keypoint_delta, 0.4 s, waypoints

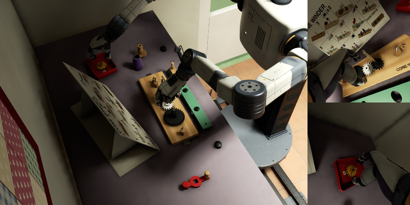R -316 1184 1170, 0 100 0, -97 0 24, 51, tips 16 17 124, 23 82 126, 6 83 125, -10 40 64, -21 39 58. L -10 1170 904, 0 100 0, 91 0 42, 67, tips 15 -6 125, 23 -87 126, 6 -87 125, -10 -41 66, -21 -39 59. Base. Camera 1252, -5 80 60, 100 6 0

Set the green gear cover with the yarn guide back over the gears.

R608467461515499513488500488t500491500i500503500m500503500r500500501l500500502 L593481442496499497503500503t500500500i500499500m500500500r500501500l500500500 B500500500
